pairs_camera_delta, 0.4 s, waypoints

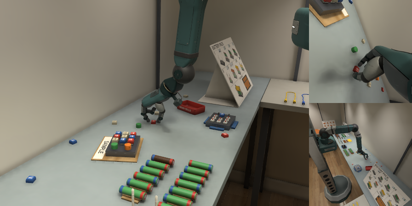R -5 63 1115, 6 79 61, -98 -8 19, 13, tips 15 27 124, 15 67 125, 6 44 73. Base. Camera 426, 1 -95 -31

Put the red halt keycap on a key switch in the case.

position x=+1 y=+0 z=+0 rotation rx=-0.9 ry=+0.8 rz=+0.3 grip=-8 thumb thumb_x=+0 thumb_y=+5 thumb_z=+0 index index_x=+0 index_y=-6 index_z=+0 middle middle_x=+0 middle_y=+0 middle_z=+1 | base forward=+0 left=+0 turn_left=+0.0
